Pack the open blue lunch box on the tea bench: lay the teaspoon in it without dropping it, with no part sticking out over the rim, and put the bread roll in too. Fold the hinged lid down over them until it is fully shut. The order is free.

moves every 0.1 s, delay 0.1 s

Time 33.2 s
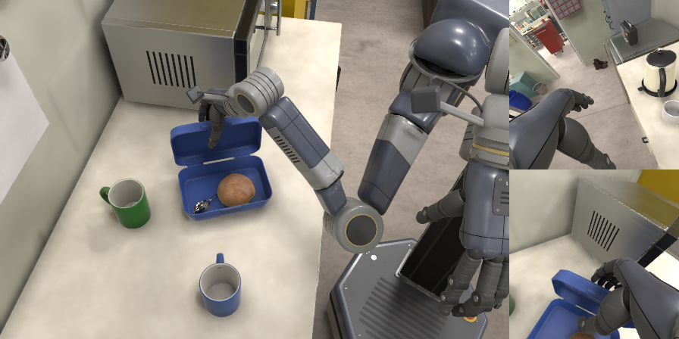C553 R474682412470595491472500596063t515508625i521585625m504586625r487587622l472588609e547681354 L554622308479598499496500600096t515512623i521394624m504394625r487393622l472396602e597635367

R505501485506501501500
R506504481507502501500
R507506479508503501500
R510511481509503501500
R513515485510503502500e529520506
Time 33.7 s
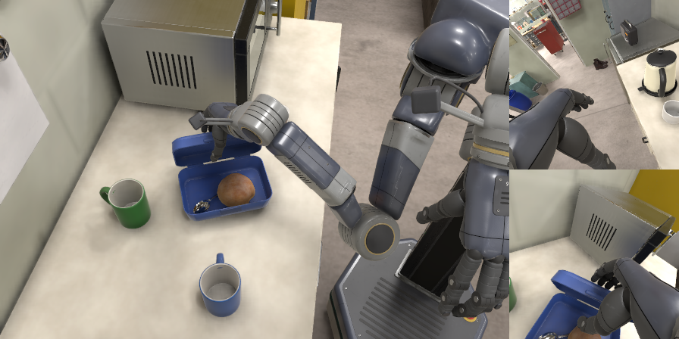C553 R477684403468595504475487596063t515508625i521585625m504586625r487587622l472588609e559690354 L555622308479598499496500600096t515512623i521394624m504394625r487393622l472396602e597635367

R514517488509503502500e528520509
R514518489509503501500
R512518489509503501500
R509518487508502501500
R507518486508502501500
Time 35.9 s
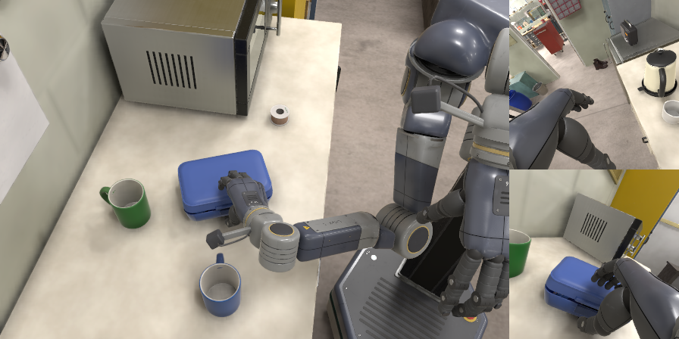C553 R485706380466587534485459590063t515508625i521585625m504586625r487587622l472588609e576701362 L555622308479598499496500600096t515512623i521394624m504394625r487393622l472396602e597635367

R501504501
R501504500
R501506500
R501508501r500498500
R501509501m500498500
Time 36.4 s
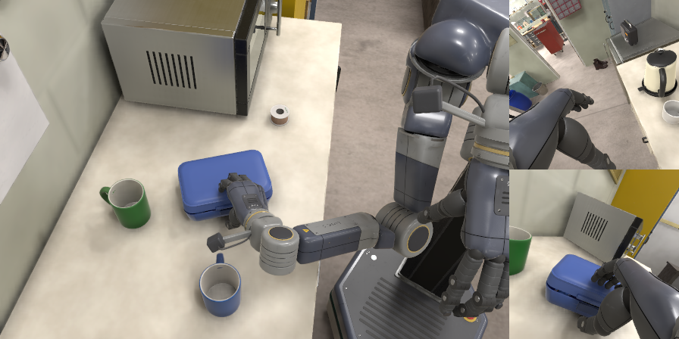C553 R485708379465587535485458589064t515508625i521585625m504588625r488588622l472588609e577702363 L555622308479598499496500600096t515512623i521394624m504394625r487393622l472396602e597635367

R500511502m499497500r500496500
R500512502m499495500
R500513502r499494500
R500512502m499494501
Rr499493500
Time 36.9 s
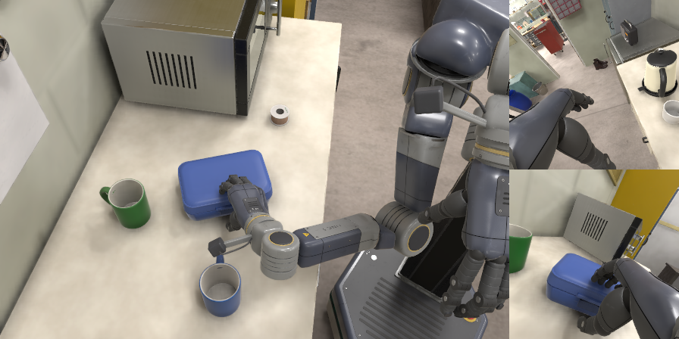C553 R485710379465586537485456588065t515508625i521585625m505589624r488590621l472588609e577702364 L555622308479598499496500600096t515512623i521394624m504394625r487393622l472396602e597635367

Rm498492501r499492501
Rm498491501r498491501
Rr498490501
R500510503t500491500i500510500m497501502r498500501l500506498
R500507503t500482499i500515500m497512502r498511502l500513495
R500501503t500482498i500518498m497518501r498513501l500513495
R499492503t500488498m498516500r499511500l500510495e499495493
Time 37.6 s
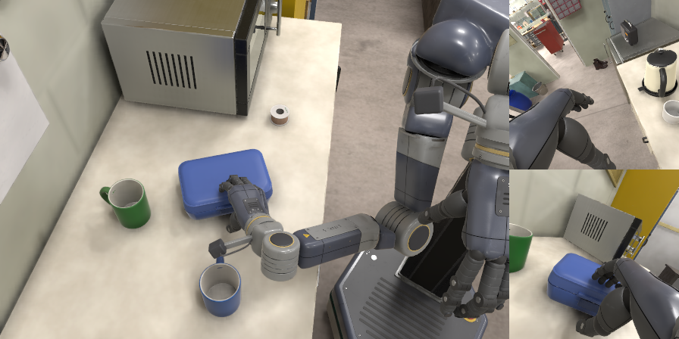C553 R485710379465586537484456588087t515495625i521597626m503598626r486597623l472597606e577703364 L555622308479598499496500600096t515512623i521394624m504394625r487393622l472396602e597635367

R500481502498501503500i500506499m500509499r500510499l500505497
R503473501500502506500m502501499r501505499
R503470501501503507500
R502470502501503508500
R502475502501502507500
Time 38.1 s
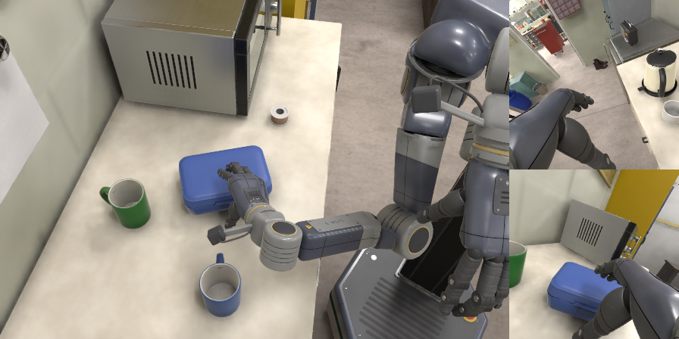C553 R485698380460584537491456589096t515487623i521606624m503607625r487607622l473602604e575700361 L555622308479598499496500600096t515512623i521394624m504394625r487393622l472396602e597635367

R501482501501501505500
R501490501
hold
hold
R502499500
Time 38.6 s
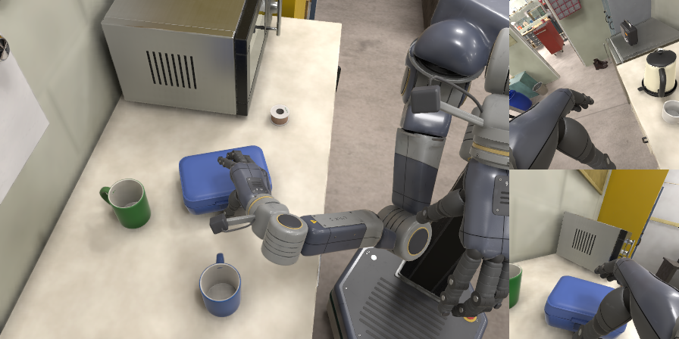C553 R484692381455581539495455589096t515487623i521606624m504607625r487607622l473602604e575699360 L555622308479598499496500600096t515512623i521394624m504394625r487393622l472396602e597635367

hold
hold
hold
hold
hold
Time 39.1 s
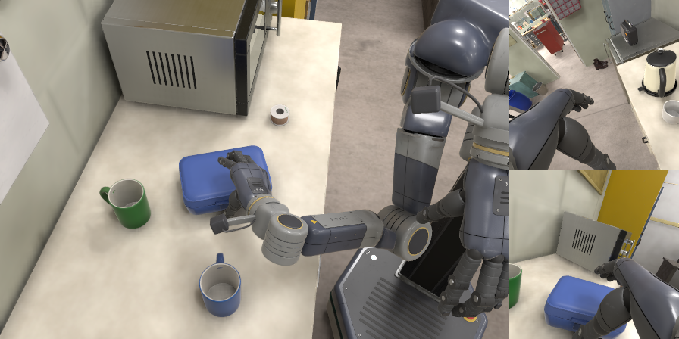C553 R485691381455581539495455589096t515487623i521606624m504607625r487607622l473602604e575699360 L555622308479598499496500600096t515512623i521394624m504394625r487393622l472396602e597635367

hold
hold
hold
hold
hold
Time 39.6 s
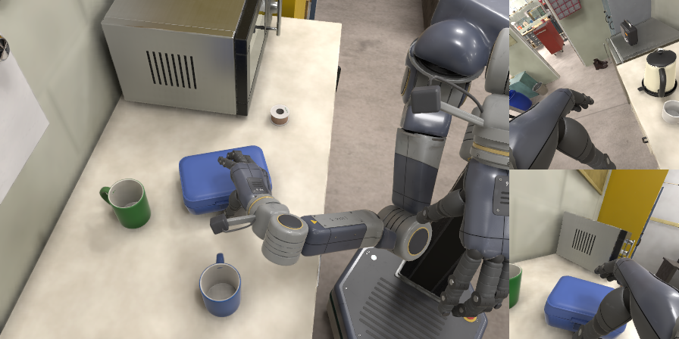C553 R485691381455581539495455589096t515487623i521606624m504607625r487607622l473602604e575699360 L555622308479598499496500600096t515512623i521394624m504394625r487393622l472396602e597635367

done
